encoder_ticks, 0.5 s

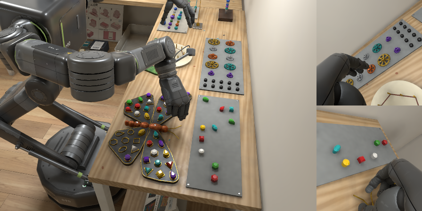R joints 111 28 -111 105 -113 95 -51, 523 -158 834, -1 0 -100, 63 -78 0, 10, tips 15 29 125, 15 65 125, 6 44 72, -10 39 64, -22 41 57. L joints 85 60 -53 130 66 -98 60, 449 231 961, 0 0 -100, -100 0 0, 96, tips 15 12 123, 21 -106 124, 4 -106 125, -13 -107 122, -28 -104 102. Torso joints 191. Base. Camera 583 -776 1467, -15 71 -69, 98 20 0
3307,2364,784,3241,766,3133,1462,10,15,29,125,15,65,125,6,44,72,-10,39,64,-22,41,57,3011,2726,1448,3523,2801,936,2734,96,15,12,123,21,-106,124,4,-106,125,-13,-107,122,-28,-104,102,191,0,0,2048

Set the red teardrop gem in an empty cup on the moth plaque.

3245,2134,809,2807,779,3066,1283,11,15,29,125,15,65,125,6,44,73,-10,40,66,-22,40,58,3011,2727,1448,3524,2802,936,2734,96,15,12,123,21,-106,124,4,-106,125,-13,-107,122,-28,-104,102,191,0,0,2048
